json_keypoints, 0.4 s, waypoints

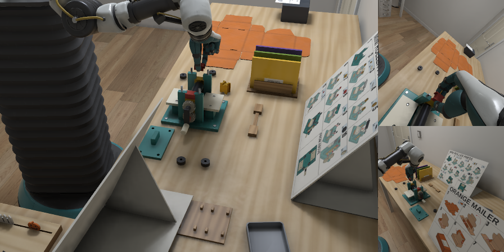R 544 -303 139, 0 0 -100, 26 97 0, 14, tips 15 33 124, 23 62 125, 6 61 126, -10 41 57, -22 41 52. Base. Camera 521 -1348 720, -1 79 -61, 100 0 -1
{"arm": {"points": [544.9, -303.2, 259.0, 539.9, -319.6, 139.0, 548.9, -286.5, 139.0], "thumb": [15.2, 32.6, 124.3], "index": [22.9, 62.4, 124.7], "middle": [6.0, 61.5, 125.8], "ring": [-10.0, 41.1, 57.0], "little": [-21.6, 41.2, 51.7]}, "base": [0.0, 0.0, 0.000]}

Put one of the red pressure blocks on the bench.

{"arm": {"points": [546.6, -262.1, 270.8, 543.2, -271.5, 150.8, 548.4, -252.1, 150.8], "thumb": [17.0, 47.0, 119.7], "index": [22.5, 56.9, 123.1], "middle": [5.6, 53.0, 122.6], "ring": [-10.5, 41.6, 56.7], "little": [-21.2, 41.1, 51.7]}, "base": [-0.2, 0.0, -0.001]}
